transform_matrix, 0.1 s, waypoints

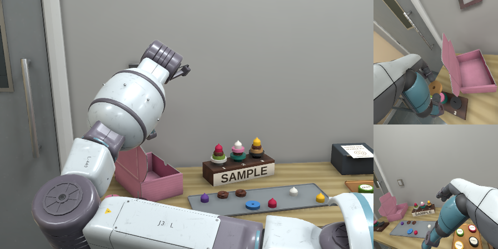R 634 -30 310, 7 78 -62, 94 15 29, 119, tips 21 -14 152, 30 130 154, 6 130 155. L 651 650 237, 0 0 -100, -52 -85 0, 21, tips 24 -29 133, 25 -86 135, 9 -54 88. Base. Camera -534 402 660, 95 9 -31, 8 -100 -2
right matrix: -0.321 0.944 0.070 0.634 0.610 0.150 0.778 -0.030 0.724 0.292 -0.625 0.310; gripper: 0.119; thumb: 0.021 -0.014 0.152; index: 0.030 0.130 0.154; middle: 0.006 0.130 0.155
left matrix: 0.852 -0.524 0.001 0.651 -0.524 -0.852 0.004 0.650 -0.002 -0.004 -1.000 0.237; gripper: 0.021; thumb: 0.024 -0.029 0.133; index: 0.025 -0.086 0.135; middle: 0.009 -0.054 0.088
base: 0.000 0.000 0.000

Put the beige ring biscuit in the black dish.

right matrix: -0.321 0.945 0.070 0.634 0.610 0.150 0.778 -0.030 0.724 0.292 -0.625 0.310
left matrix: 0.810 -0.586 -0.004 0.650 -0.586 -0.810 0.000 0.653 -0.003 0.003 -1.000 0.138; gripper: 0.020; thumb: 0.024 -0.029 0.132; index: 0.025 -0.085 0.135
